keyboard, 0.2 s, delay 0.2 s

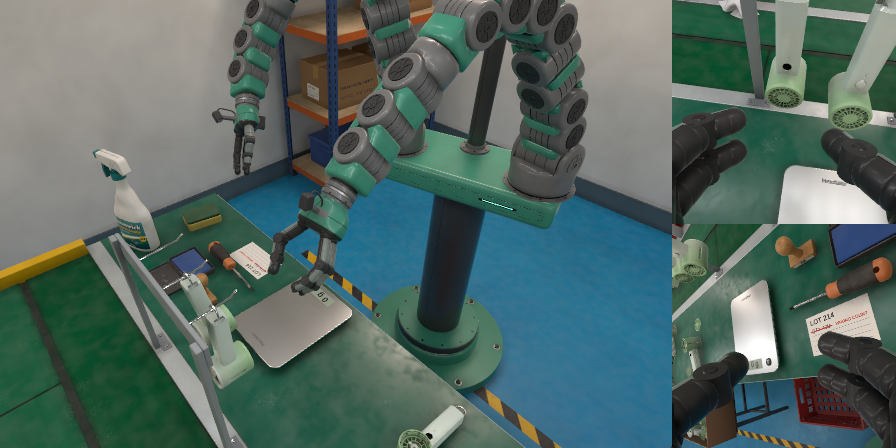R -228 533 940, -1 65 -76, -39 69 60, 44, tips 0 -32 146, 12 30 147, -12 30 147. L -86 516 536, -53 61 -59, -74 1 68, 47, tips 0 33 145, 12 -32 147, -12 -32 147. Camera 756, -1 61 80, 100 1 0

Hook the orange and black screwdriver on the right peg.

R> a6 f12 s8 i3 e5 l3 x1 L> d18 r1 s6 i3 q1 l2 x1
